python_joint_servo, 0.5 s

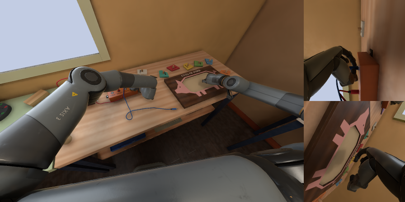R joints 8 88 -35 86 -67 2 68, 607 -526 117, 68 -61 -40, 54 79 -28, 28, tips 17 16 108, 27 77 109, 6 44 75, -13 40 66. L joints 89 8 -114 55 -145 80 -113, 685 60 60, 33 78 -53, -94 21 -28, 0, tips 15 -35 108, 25 -55 110, 6 -45 63, -14 -43 56. Torso joints 755. Base. Head -9 53. Camera 124 -12 599, 59 -9 -80, -16 -99 0
right.servo_j([0.136, 1.541, -0.607, 1.497, -1.165, 0.037, 1.186])
right.gripper.move(0.028)
right.move_thumb(0.017, 0.016, 0.108)
right.move_index(0.027, 0.077, 0.109)
right.move_middle(0.006, 0.044, 0.075)
right.move_ring(-0.013, 0.040, 0.066)
left.servo_j([1.561, 0.131, -1.982, 0.952, -2.535, 1.405, -1.964])
left.gripper.move(0.000)
left.move_thumb(0.015, -0.035, 0.108)
left.move_index(0.025, -0.055, 0.110)
left.move_middle(0.006, -0.045, 0.063)
left.move_ring(-0.014, -0.043, 0.056)
torso.move(0.755)
base.move(0.000, 0.000, 0.000)
head.move(-0.157, 0.932)

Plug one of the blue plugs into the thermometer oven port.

right.servo_j([0.141, 1.539, -0.612, 1.495, -1.167, 0.037, 1.186])
right.move_middle(0.006, 0.043, 0.075)
left.servo_j([1.561, 0.131, -1.981, 0.949, -2.535, 1.403, -1.966])
left.gripper.move(0.005)
left.move_thumb(0.018, -0.030, 0.107)
left.move_index(0.026, -0.063, 0.109)
left.move_middle(0.006, -0.043, 0.074)
left.move_ring(-0.013, -0.041, 0.067)
base.move(0.000, 0.000, -0.001)
